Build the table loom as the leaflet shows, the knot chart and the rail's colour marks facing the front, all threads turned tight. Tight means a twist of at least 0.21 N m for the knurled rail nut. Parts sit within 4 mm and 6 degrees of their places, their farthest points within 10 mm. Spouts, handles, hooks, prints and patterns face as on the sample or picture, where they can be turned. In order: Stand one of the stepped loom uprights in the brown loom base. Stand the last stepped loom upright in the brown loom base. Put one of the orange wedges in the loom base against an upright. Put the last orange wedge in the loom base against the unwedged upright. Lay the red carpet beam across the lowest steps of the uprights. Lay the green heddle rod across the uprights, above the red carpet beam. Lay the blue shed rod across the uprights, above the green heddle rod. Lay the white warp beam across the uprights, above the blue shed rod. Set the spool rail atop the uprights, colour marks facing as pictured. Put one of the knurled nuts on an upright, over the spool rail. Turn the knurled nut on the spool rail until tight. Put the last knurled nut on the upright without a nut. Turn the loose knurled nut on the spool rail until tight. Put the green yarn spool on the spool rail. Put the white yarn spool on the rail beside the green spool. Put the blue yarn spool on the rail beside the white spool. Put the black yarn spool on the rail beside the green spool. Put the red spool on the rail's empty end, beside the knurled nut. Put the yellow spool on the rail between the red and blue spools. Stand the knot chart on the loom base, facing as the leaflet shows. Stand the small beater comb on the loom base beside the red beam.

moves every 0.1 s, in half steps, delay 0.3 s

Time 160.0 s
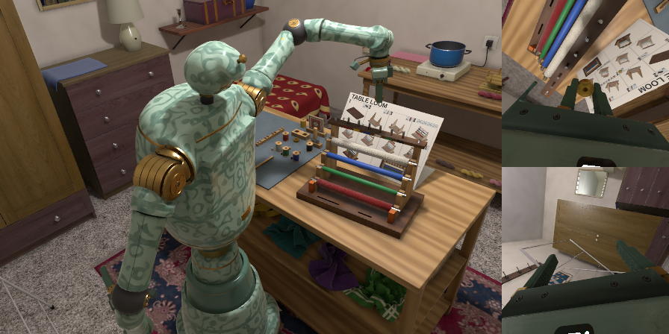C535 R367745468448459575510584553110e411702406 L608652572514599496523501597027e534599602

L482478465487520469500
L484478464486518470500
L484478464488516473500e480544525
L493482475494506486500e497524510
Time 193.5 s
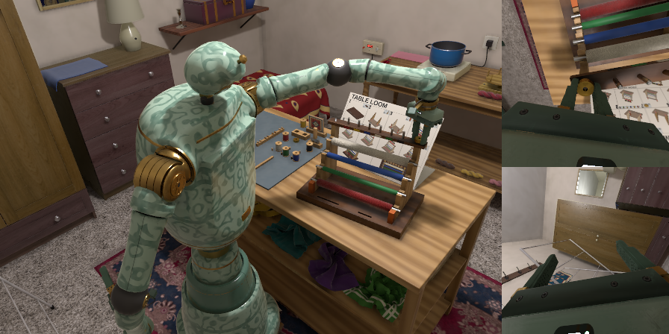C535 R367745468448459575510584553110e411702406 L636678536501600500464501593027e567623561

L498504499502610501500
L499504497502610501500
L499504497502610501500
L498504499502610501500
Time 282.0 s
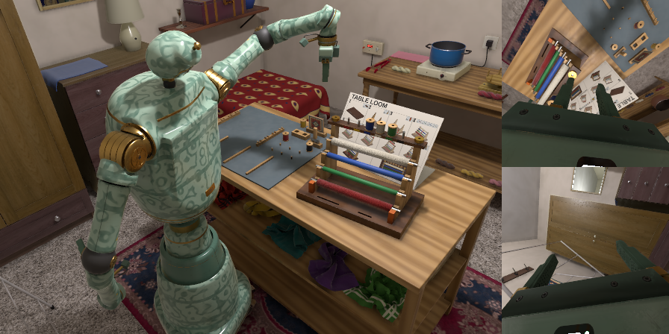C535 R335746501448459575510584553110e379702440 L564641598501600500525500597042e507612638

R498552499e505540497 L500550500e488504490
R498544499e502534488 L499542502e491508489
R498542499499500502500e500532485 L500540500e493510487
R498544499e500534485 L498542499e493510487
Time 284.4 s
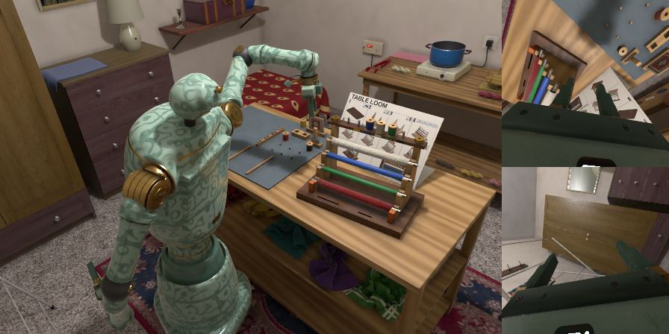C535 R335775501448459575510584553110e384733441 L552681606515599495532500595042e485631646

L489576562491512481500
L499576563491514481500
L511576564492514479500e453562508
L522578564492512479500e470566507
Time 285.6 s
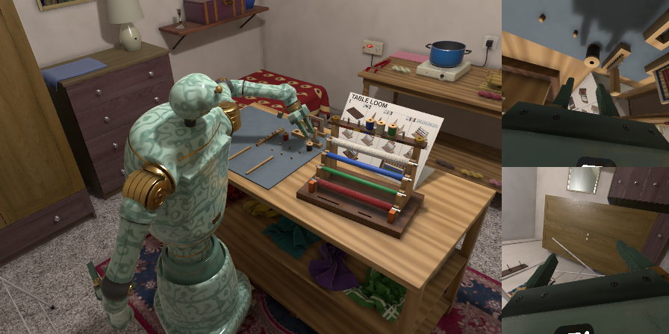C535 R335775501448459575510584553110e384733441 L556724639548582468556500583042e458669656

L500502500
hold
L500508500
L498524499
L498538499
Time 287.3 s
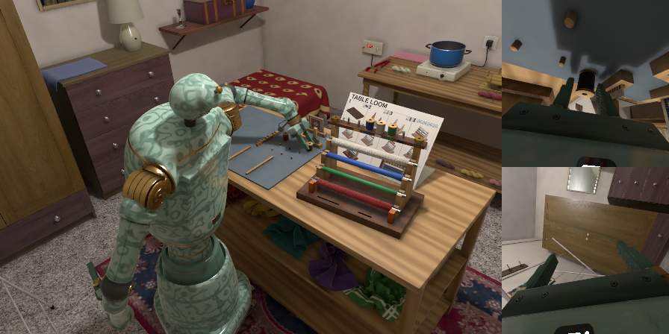C535 R335775501448459575510584553110e384733441 L556741640549581468556499583042e461675656

hold
hold
L500504500500500500490
L500504500500500500490
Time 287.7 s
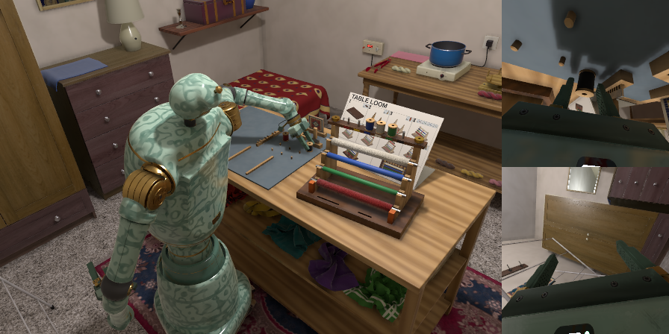C535 R335775501448459575510584553110e384733441 L556741640548581468556500583037e461676656

L500502500500500500490
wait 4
L500482500
L501462498
L504456495
L511458491
L529452480
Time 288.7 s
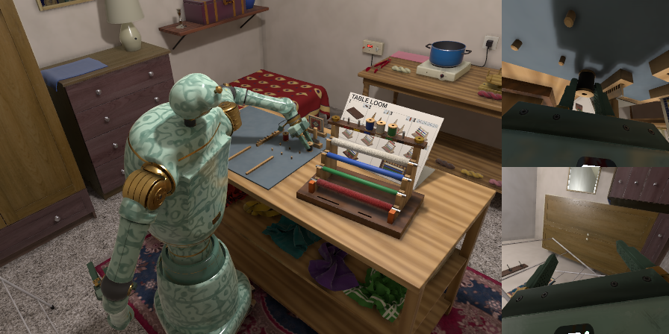C535 R335775501448459575509584553110e384733441 L556739640548581468556500583030e461676656

L546446466
L561442454e554480502
L569438446500502500500e565484500
L572438443e573484496
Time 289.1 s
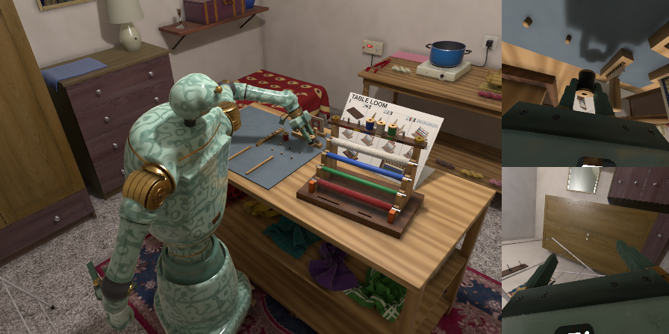C535 R335775501448459575510584553110e384733441 L559729638548581468556499583030e462671656

L571440441500502500500e578486491
L572440439e582490486
L572440439
L570442436500502500500
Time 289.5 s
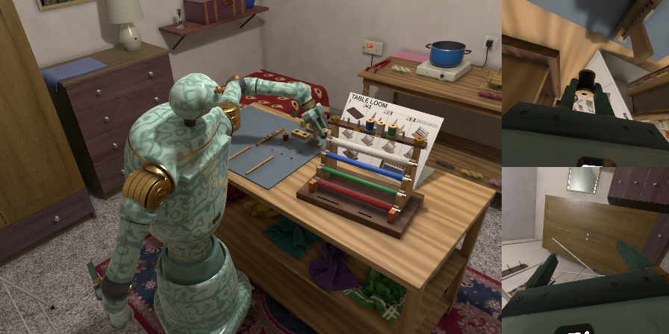C535 R335775501448459575509584553110e384733441 L572716627548582467557500582030e476667656

L571442434
L569442434501502498500
L567442433
L566440431501502498500
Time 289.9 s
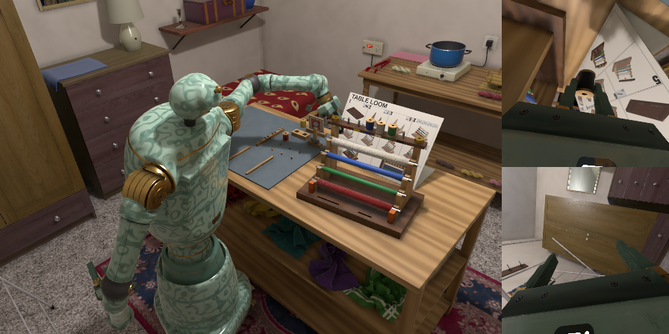C535 R335775501448459575509584553110e384733441 L587703615547582467558500582030e493666652

L565442428
L563442428
L561444427e577474428
L560442424501502498500
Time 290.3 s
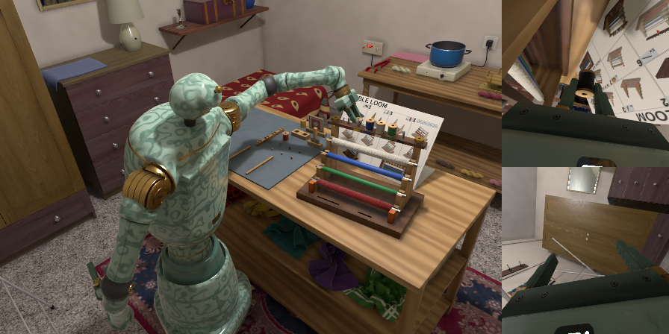C535 R335775501448459575510584553110e384733441 L602690601547582466559500581030e511665643

L556442421
L551444418
L548446414499500497500
L542450415
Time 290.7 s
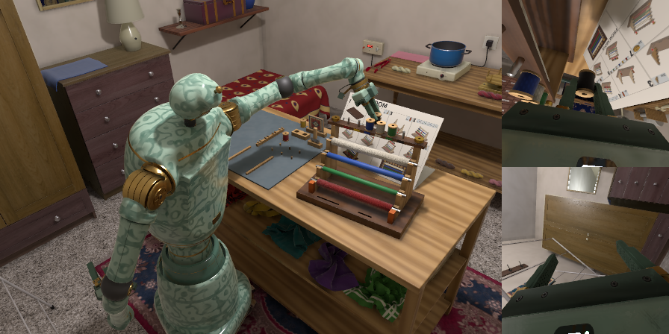C535 R335775501448459575509584553110e384733441 L615677585546582466560500580030e527661628

L533456416501502498500
L521464421
L510474428
L499488437
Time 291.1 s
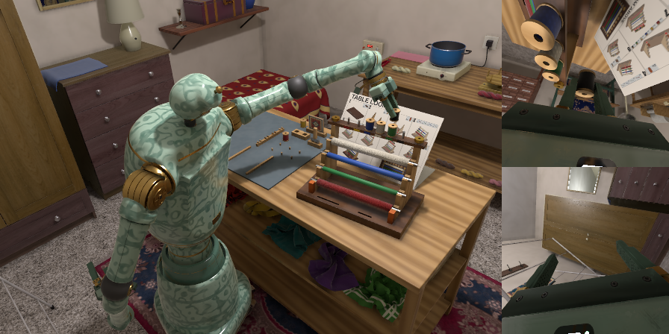C535 R335775501448459575509584553110e384733441 L625666568546582465561500580030e538654608

L492502447
L490516465
L489524482500502500500
L494518494
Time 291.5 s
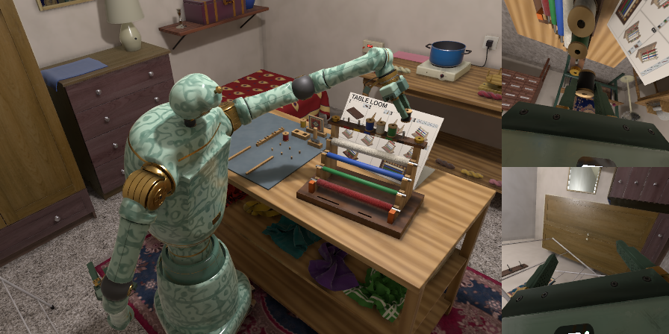C535 R335775501448459575510584553110e384733441 L628660552546582465561500579030e542648594

L496508499
hold
hold
hold
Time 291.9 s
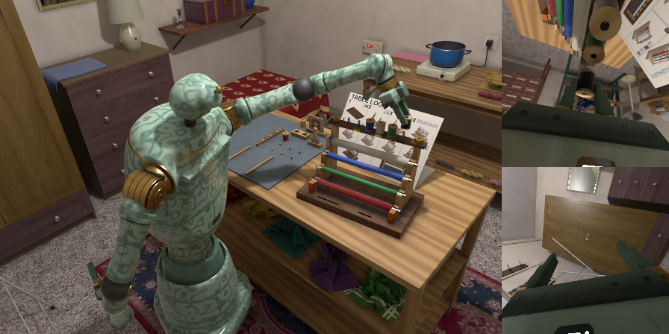C535 R335775501448459575509584553110e384733441 L626663547546582465562499579030e542651594

hold
L499512504e499492502
L499524504e497498510
L499528504
L498526499
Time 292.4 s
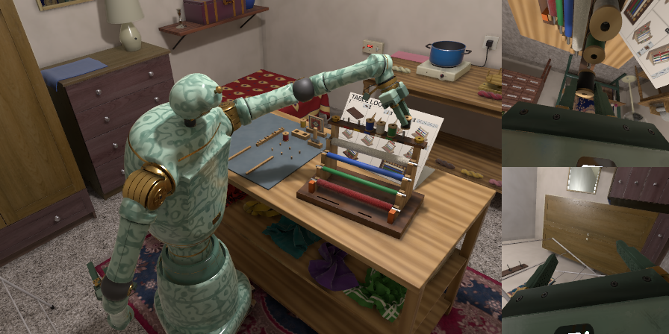C535 R335775501448459575510584553110e384733441 L626663547546582465562500579030e542651594

L498524499
L498524499
L499524502
L498522499
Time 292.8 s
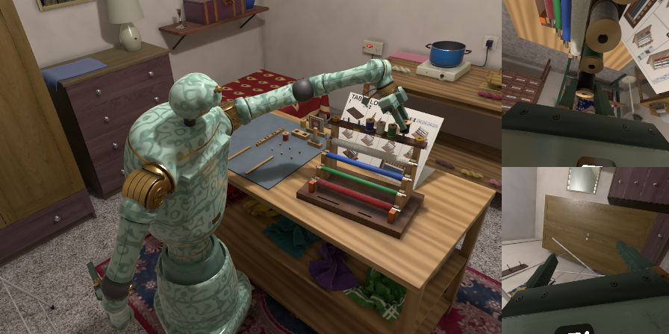C535 R335775501448459575510584553110e384733441 L626668547546582465562500579030e542652597

L498520499
L497516501
L499512502
hold
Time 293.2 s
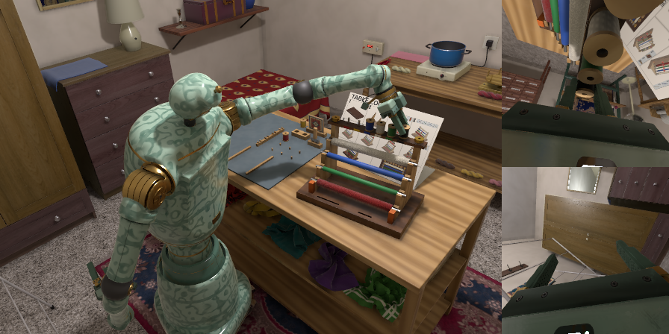C535 R335775501448459575510584553110e384733441 L626673547546582465562499579030e542655599

hold
L500506500499500502512
hold
hold
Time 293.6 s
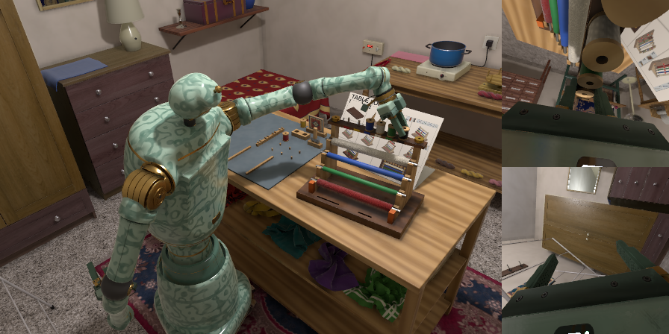C535 R335775501448459575510584553110e384733441 L626674547546581464562500579030e542656599

L498500499
hold
hold
hold
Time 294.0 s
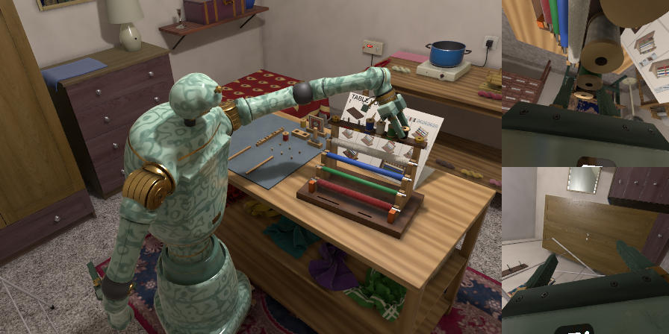C535 R335775501448459575509584553110e384733441 L626675547545582464562500579042e542656599

L497480501
L497456501
L498442499
L497444503
L489458515
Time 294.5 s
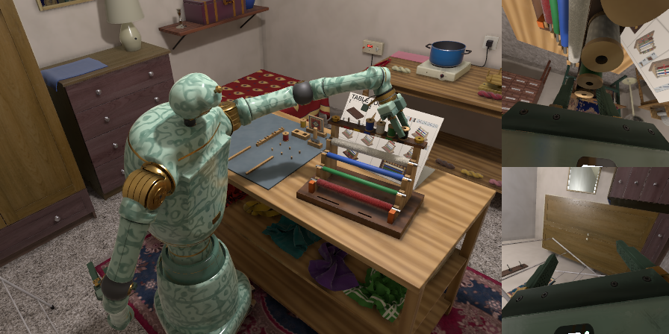C535 R335775501448459575509584553110e384733441 L626673547545582464562500579042e542655599

L476472530
L461484551500504500500
L447492567500506500500
L435502580500506500500
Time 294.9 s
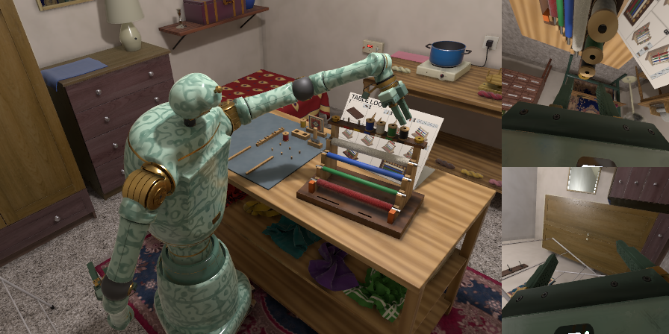C535 R335775501448459575509584553110e384733441 L625662548545582464562501579042e542650596

L428510588502506501500
L425518592501508503500
L427522590499508502500
L427528590499508502500
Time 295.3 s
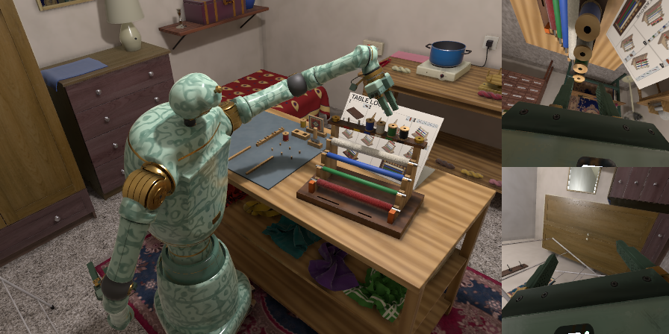C535 R335775501448459575510584553110e384733441 L615659561545581463564500577042e536652612

L427532590499508502500
L428536588499508502500
L428538588499508502500
L428540588499508502500
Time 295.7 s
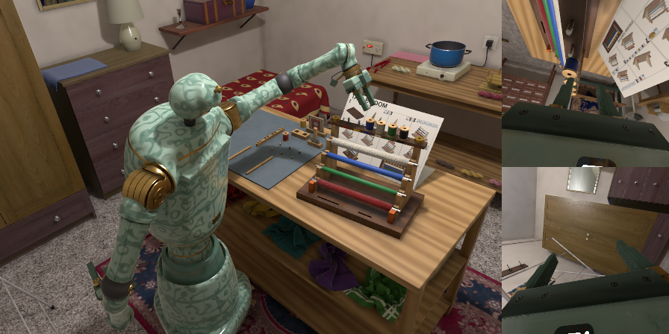C535 R335775501448459575510584553110e384733441 L600663580543581461568499574042e524658632

L431542587499508502500e417522549
L431546587501508503500e418526541
L431548585502508501500e418528533
L431550585500506500500e418528527
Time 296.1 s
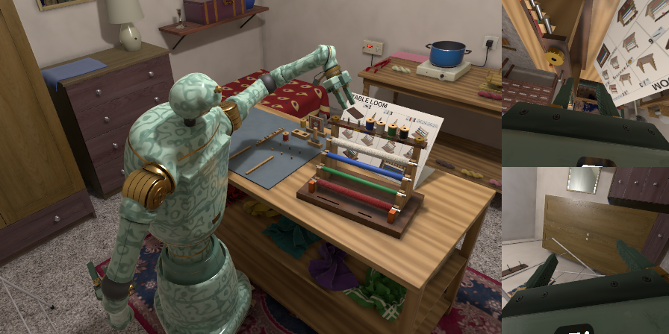C535 R335775501448459575510584553110e384733441 L585670598541581459571499570042e506663646

L432552583499506502500e423526520
L434554584499508502500e424526514
L436556583500508500500e428522509
L437558581500508500500e432528504
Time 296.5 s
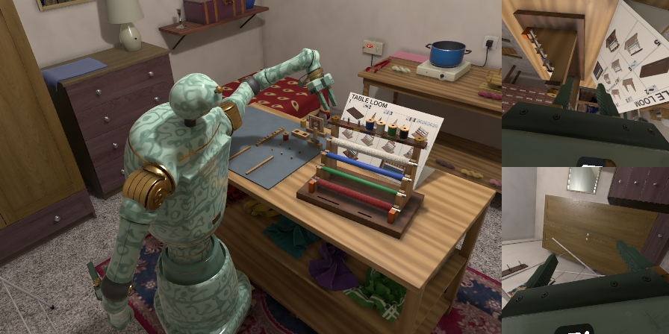C535 R335775501448459575510584553110e384733441 L571679615539581457575499566042e487669654

L435560578502506501500e439526500
L437562579501506503500e444522497
L437564579501506503500e451522495
L438566577500508500500e458524493
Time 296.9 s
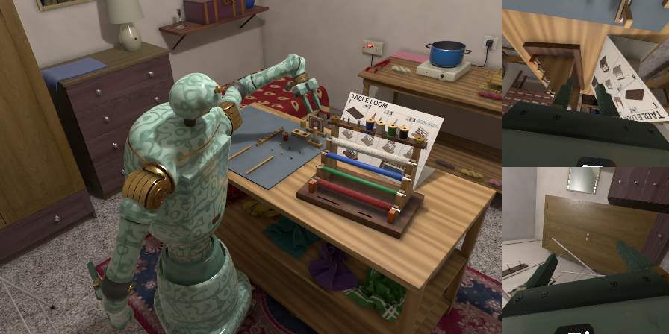C535 R335775501448459575510584553110e384733441 L557690633537581454578499562042e471676656

L440570576500508500500e466522489
L442572572502506501500e471524491
L445574569502506501500e482524492
L452572560
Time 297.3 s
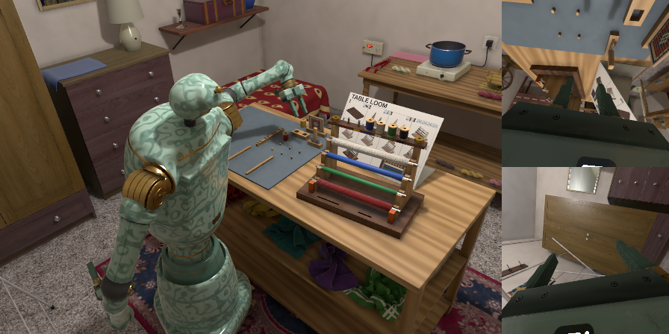C535 R335775501448459575510584553110e384733441 L544703649534581453581499558042e460682655

L462564549502504501500
L475550532
L486538519
L496522507
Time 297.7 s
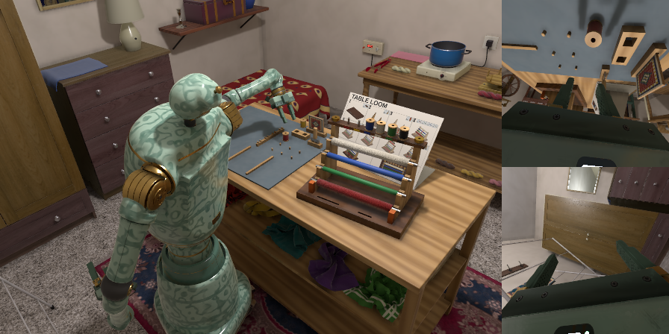C535 R335775501448459575510584553110e384733441 L534717661532581451584499555042e455689652

hold
L500502500
hold
L500504500
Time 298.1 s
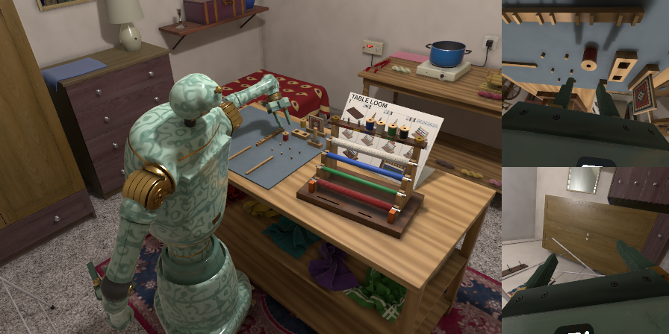C535 R335775501448459575510584553110e384733440 L529726667532581451585499553042e455692651

L500518500
L500534500
L500544500e508522494
L500548500
L500546500500500500500
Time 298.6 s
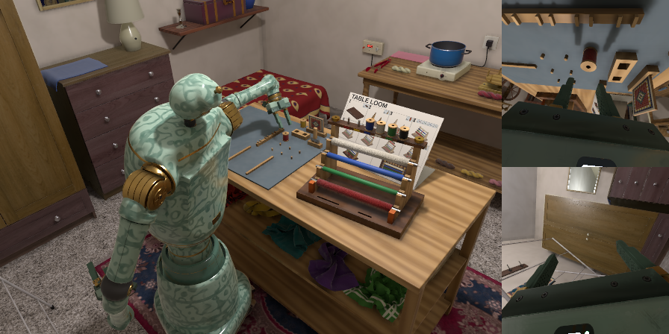C535 R335775501448459575510584553110e384733441 L529728667531582452585499553042e455693651

L498540499
L500530500
L500522500
L499512502
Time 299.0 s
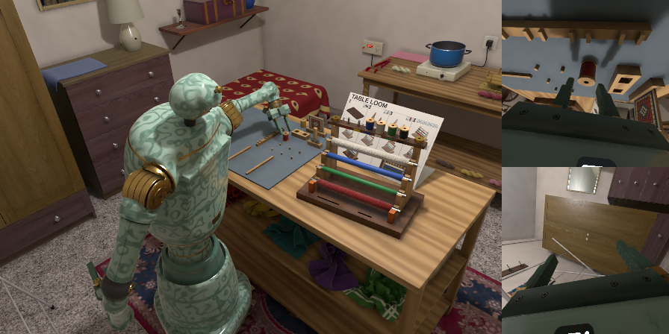C535 R335775501448459575510584553110e384733441 L529737667531582451585499553042e456698649

L499506502
hold
hold
L500502500500500500460
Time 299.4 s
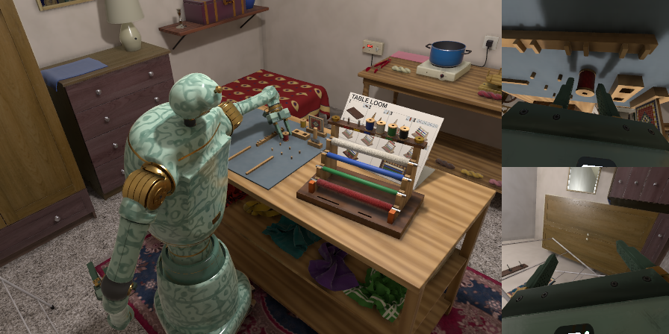C535 R335775501448459575510584553110e384733441 L529741667531582451585499553042e457700648

L500502500500500500460
L500502500500500500469
hold
hold
hold
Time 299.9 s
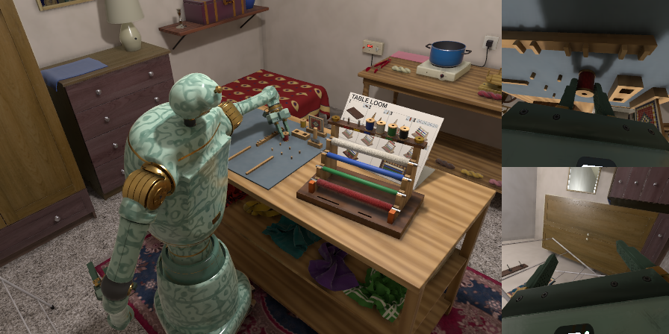C535 R335775501448459575510584553110e384733441 L529741667531582451585499553030e457700648

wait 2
L500482500
L500460500
L505450497
L513452492e504470514
L533446481e520468517
L551438470500502500500e530462518
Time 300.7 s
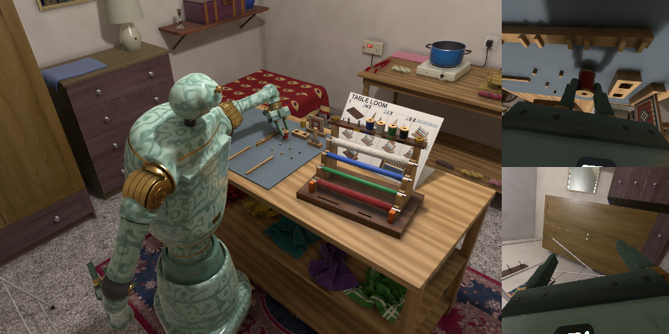C535 R335775501448459575510584553110e384733441 L529737667531582452584499553030e456698649

L566432458500504500500e538454518
L571432449e545458516
L571432443498502499500e550460514
L569434440498502499500
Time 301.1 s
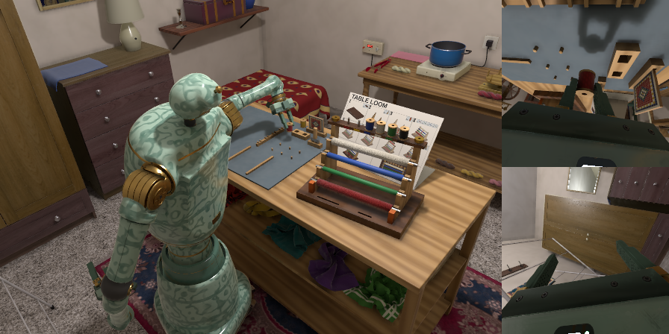C535 R335775501448459575510584553110e384733441 L535725664531582452585499553030e459692652

L567434435
L565436433500502500500
L562436429
L559438426498502499500e560466496
